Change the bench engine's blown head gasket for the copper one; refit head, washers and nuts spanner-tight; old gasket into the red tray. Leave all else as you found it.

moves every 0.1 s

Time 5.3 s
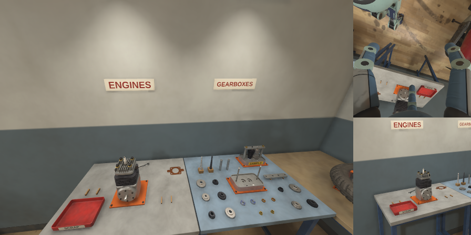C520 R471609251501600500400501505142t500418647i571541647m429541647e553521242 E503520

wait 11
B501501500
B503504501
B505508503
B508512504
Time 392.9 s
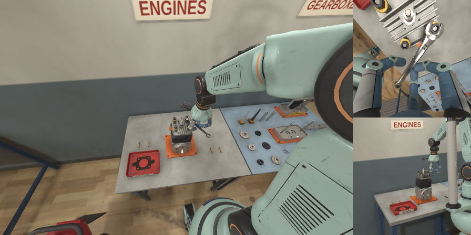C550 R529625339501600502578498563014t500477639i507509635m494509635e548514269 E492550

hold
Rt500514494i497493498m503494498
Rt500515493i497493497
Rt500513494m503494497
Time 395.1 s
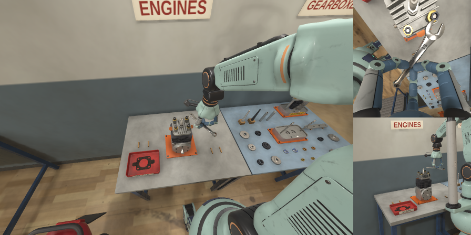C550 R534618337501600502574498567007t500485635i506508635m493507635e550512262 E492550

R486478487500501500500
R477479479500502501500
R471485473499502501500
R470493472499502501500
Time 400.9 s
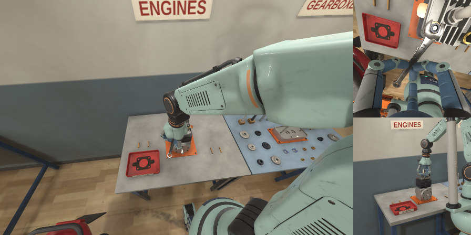C550 R499626318492600500598508484008t500483636i506507635m494507635e546513261 E492550

Rt500497500
Rt500496500
hold
hold
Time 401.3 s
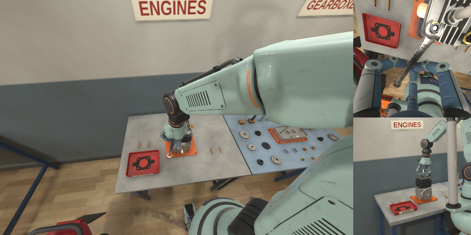C550 R499626318492600500598508484011t500478636i506507635m493507635e546512261 E492550

hold
hold
R491500502500507500500t500499503
R484500504500515500500
R481500506500519500500
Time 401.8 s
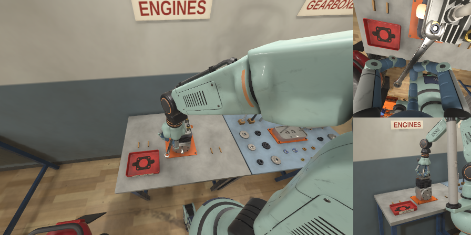C550 R496626318493600501596507473013t500477638i506508635m493508635e545513263 E492550

R481499507500519501500t500499501
R482499509500519501500
R483500510500517501500
R488500507501510500500
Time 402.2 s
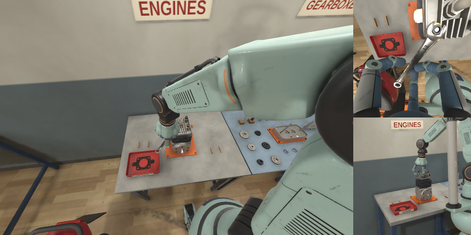C550 R490626321493600503585507448015t500476639i506510635m493510635e541514266 E492550

R493500505501504500500
hold
hold
R496500503500501501500
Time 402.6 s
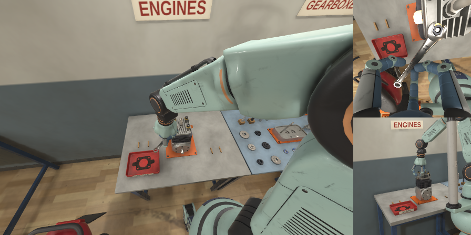C550 R489626321494600503583507445016t500476639i506511635m493510636e541514266 E492550

R497500503500502501500
R498500502
R499500501500500499500
R499499501498500496500
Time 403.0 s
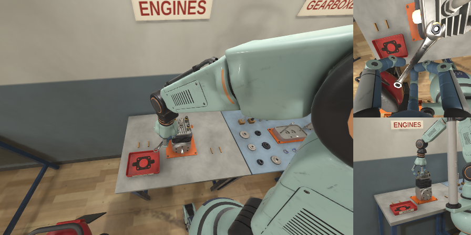C550 R490626321494600503582507443015t500476639i507509635m494509635e541514266 E492550

R499499502496499493500
R498500502496499495500
hold
hold
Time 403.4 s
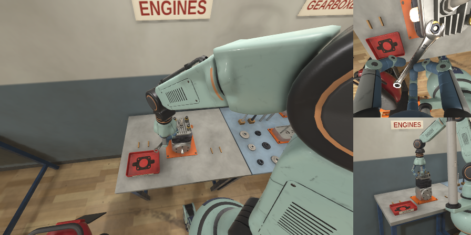C550 R490626320500600498582499443013t500476639i507508635m493508635e539515268 E492550

Rt500514494i497494498m503494498
hold
Rt500512495
Rt500505496i496493495m504493495
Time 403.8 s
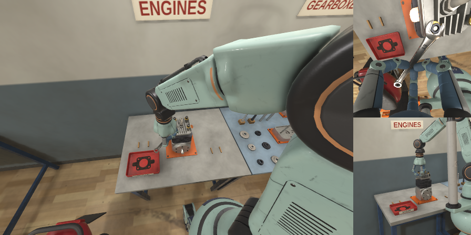C550 R490626320500600498582499443008t500486636i507509636m494508636e539515268 E492550

Rt500506495i494491493m507491493
hold
hold
R500500500500498500500
R502500499500496500500
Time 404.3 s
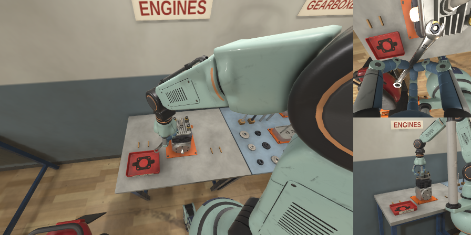C550 R491626320500600498583499444008t500485635i507508635m494508636e539515268 E492550

R502499498500496500500
R501499496500497500500
R500498495500498499500
R499498494
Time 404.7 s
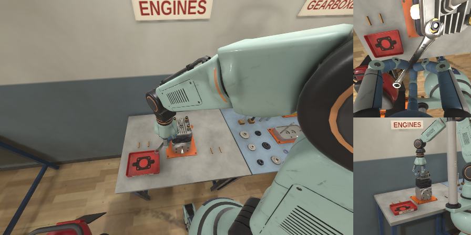C550 R491625319501600499585499448007t500484635i507507635m494507635e540514267 E492550

R498497493
R498496493
R498494494
R498492496
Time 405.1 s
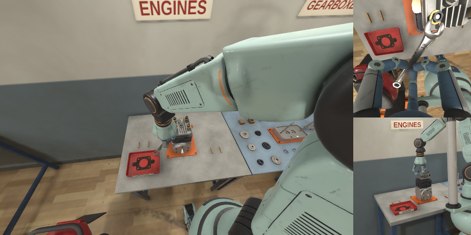C550 R490623316501600499585498448007t500484635i507507635m494507635e541514265 E492550

R499490497
R501489497500498500500
R510492495501488501500
R519497493501477501500
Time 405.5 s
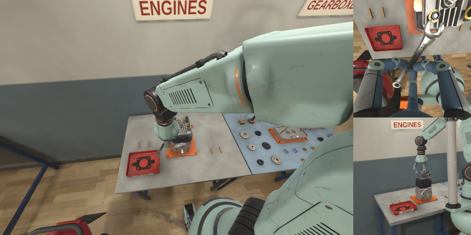C550 R492620314500600499589499454007t500484635i507507635m494506635e544513262 E492550

R524499494501472502500
R524500497500472501500
R524501500500473501500
R524502503500472501500
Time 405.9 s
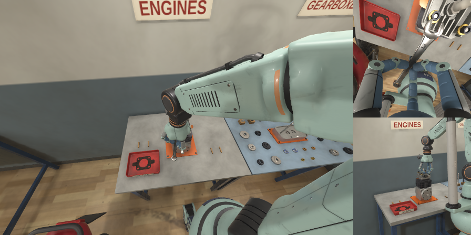C550 R503620313497600499600503499007t500484635i507507635m494506635e550511256 E492550

R524503505501472501500
R522504508500472501500
R521505511500472501500
R518505512500474501500
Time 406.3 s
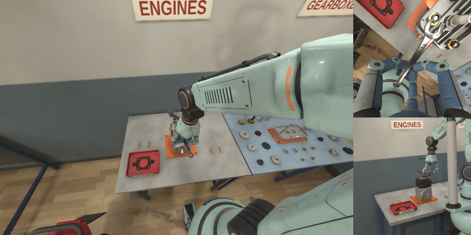C550 R512622317495600498592505540007t500484635i507507635m494506635e551511255 E492550

R510503507500484501500
R503501503500494500500
hold
hold
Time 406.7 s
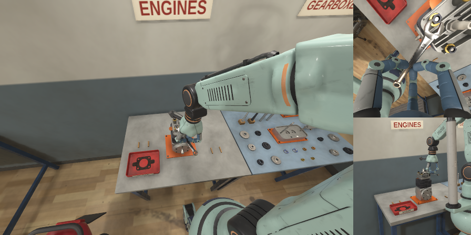C550 R514622318495600497587506549007t500484635i507507635m494506635e551511256 E492550

R503502499500500499500
R505505498499499499500
R504507498
R502507500
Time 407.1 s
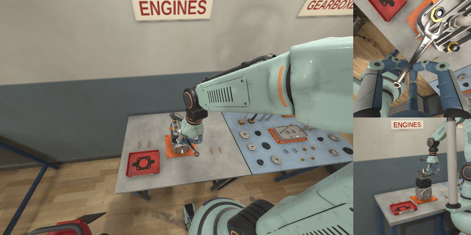C550 R516625318496600496587505549007t500484635i507507635m494506635e550511257 E492550

R500504501
R498502502
hold
hold
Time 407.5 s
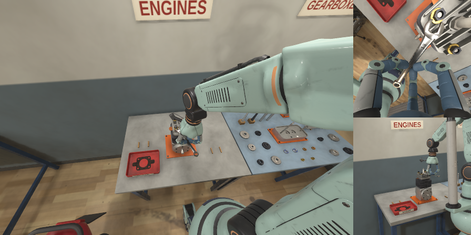C550 R515626318496600496587505549007t500484635i507507635m494506635e550512258 E492550

hold
R499499501
R498499502501500499500
R498500503
R498500502
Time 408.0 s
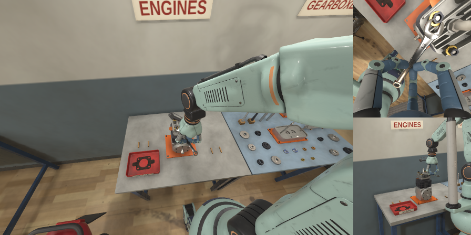C550 R515626319497600497587504549007t500484635i507507635m494506635e549512259 E492550

R498500502
R497499502
R497500503
R497500503
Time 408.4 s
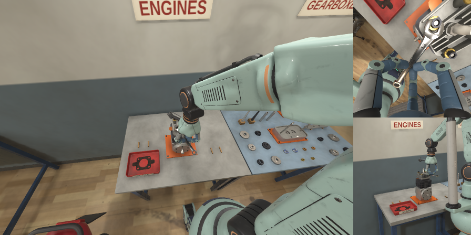C550 R513625320497600497587504549007t500484635i507507635m494506635e549512260 E492550

R497500503
R497500503
hold
hold
R500499500
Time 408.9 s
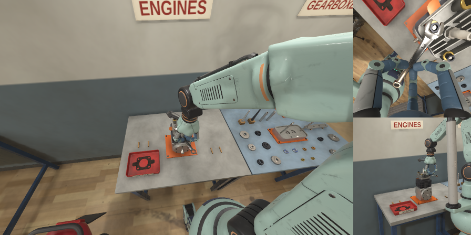C550 R512625321497600497587504549007t500484635i507507635m494506635e548512261 E492550

hold
hold
R497500499499503502500
R494500497498506503500
hold
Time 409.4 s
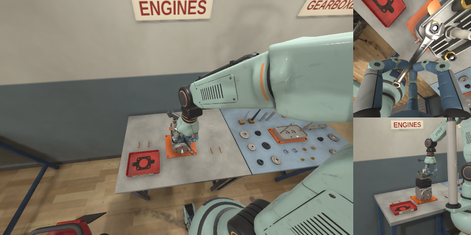C550 R511625321495600496589507545007t500484635i507507635m494506635e548512261 E492550

R498500499500501501500
R498500500500500501500
Rt500509494i492492492m508492492
hold
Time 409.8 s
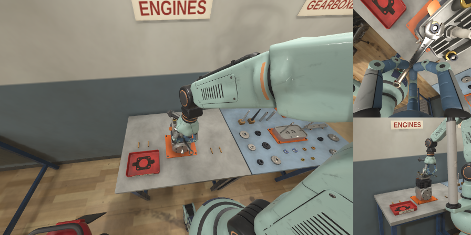C550 R511625320493600495589508544007t500484635i507507635m494507635e548512261 E492550

Rt500496501
Rt500497500i495495496m505495496
Rt500497500
R498500499t500497500m506496496
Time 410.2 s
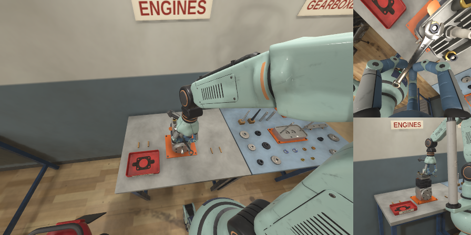C550 R511626320493600495589508544009t500481635i506507635m494506635e548512261 E492550

Rt500497501
hold
hold
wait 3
R493500497500505500500t500499503
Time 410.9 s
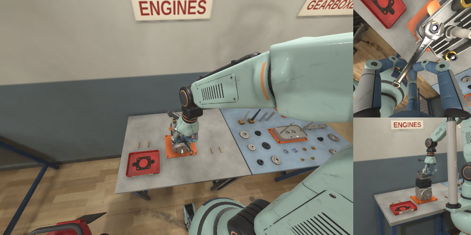C550 R511626320493600496590508543011t500478636i506507635m494506635e548512261 E492550

R488500494500511500500
R484500494500513500500t500499502
R482500494500513500500t500499501m505492495
R482500495500513501500i496492496
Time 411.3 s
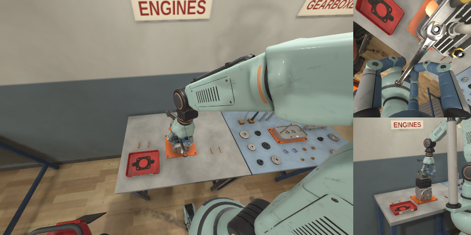C550 R506625318493600497596507526016t500477639i506511636m494510636e547512261 E492550

R482500496500513501500
R481501497500514500500
R481501498500512500500
R485500499500508501500
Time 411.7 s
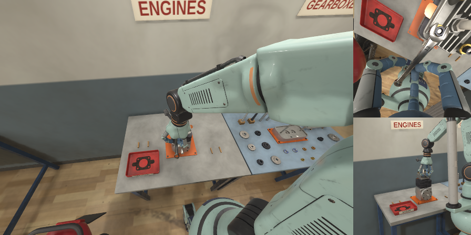C550 R501626317493600498599507508018t500477640i506513636m494511636e546513261 E492550

hold
hold
hold
R489501501500505500500
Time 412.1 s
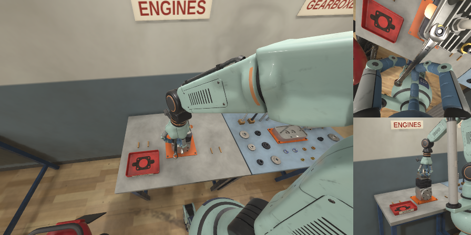C550 R500625317492600498600508505018t500477640i507513636m494512636e546513261 E492550

R485501501500511500500
R483500502501514501500
R482500503501514501500
R482501504500514501500
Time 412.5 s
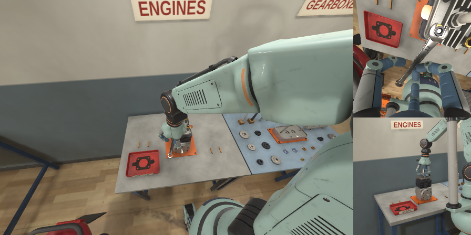C550 R496625318493600500599507485020t500477640i507514636m494513637e544513263 E492550

R483501504500513501500
R486500504501508501500
hold
hold
hold
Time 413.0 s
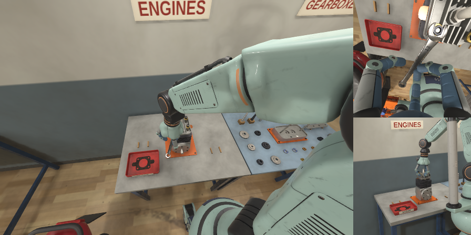C550 R495625318493600501597507476024t500477640i507517637m495517637e543513264 E492550

R494501502500497501500
R499501500500494501500
R500501500
R501500500501498500500
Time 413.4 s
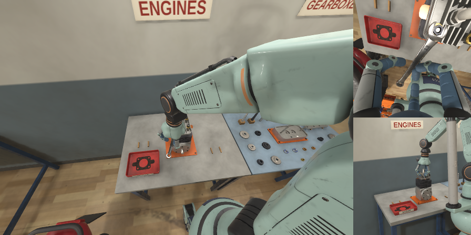C550 R497626318492600500598508481018t500477640i507513636m494512637e545513262 E492550

R500500501500499495500
R500500501499499492500
R498500501499499494500
hold
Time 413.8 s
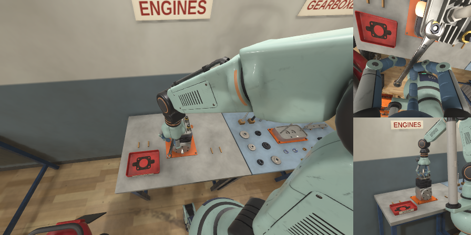C550 R498626318500600499598500482013t500477640i507508635m494508636e544513264 E492550

R498499501
hold
Rt500514493i497495497m503495497
R497500501t500516493
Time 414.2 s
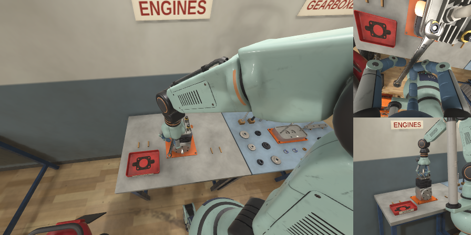C550 R499625318501600499598499482010t500480638i507507635m494507636e544513264 E492550

hold
Rt500505496i496493495m505493495
Rt500506494i493491493m507491492
hold
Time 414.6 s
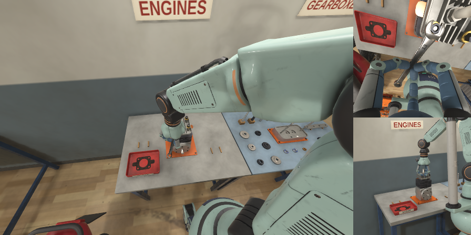C550 R498625318500600499598499482008t500486636i507509636m494508636e544513264 E492550

Rm507491493
hold
R500499500500498500500
R502499500500496500500
R503499498500496500500
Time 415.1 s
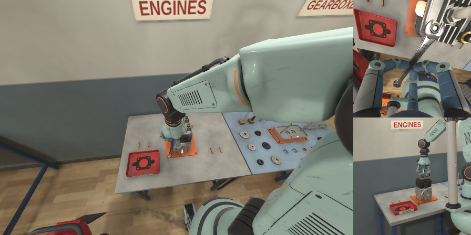C550 R499625318501600498599499485007t500485635i506508635m494507635e544513264 E492550

R502499497
R502499495500499500500
R501498494
R501497493
